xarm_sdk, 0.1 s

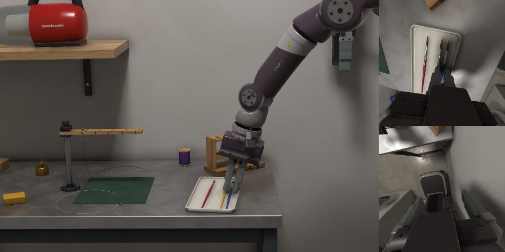R 298 -184 278, 0 0 -100, 0 -100 0, 94. L 579 7 20, 26 -3 -96, -96 10 -26, 12. Camera 575 1420 510, 7 -97 -24, -100 -6 -3
right.set_servo_cartesian([298.2, -184.5, 277.7, -179.9, 0.1, 0.0])
right.set_gripper_position(850)
left.set_servo_cartesian([578.6, 7.3, 19.8, -164.7, 0.0, -95.9])
left.set_gripper_position(109)

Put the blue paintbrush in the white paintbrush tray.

right.set_servo_cartesian([298.2, -184.3, 277.7, -180.0, 0.0, 0.0])
left.set_servo_cartesian([576.7, 7.7, 24.7, -164.8, 0.1, -95.9])
left.set_gripper_position(111)
